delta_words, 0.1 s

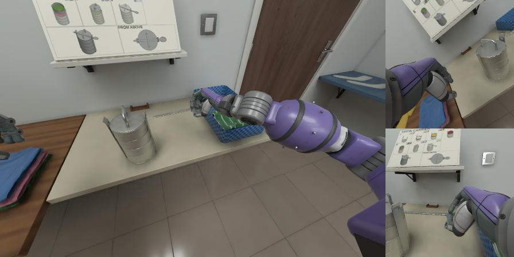R -6 267 402, -69 70 19, -15 -40 90, 0, tips 17 35 106, 19 55 109, 6 44 68, -10 41 60. L -376 199 169, -3 99 14, 24 14 -96, 24, tips 15 -27 125, 21 -66 125, 4 -66 125, -12 -67 121. Base. Head -19 42. Camera 1240, 0 67 74, 100 0 0

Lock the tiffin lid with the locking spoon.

R left 1 ccw 1 tipleft 1 open 1t500503499i500497499m500500499r500500500 L right 0 open 1t500500500i500500500m500500500r500500500
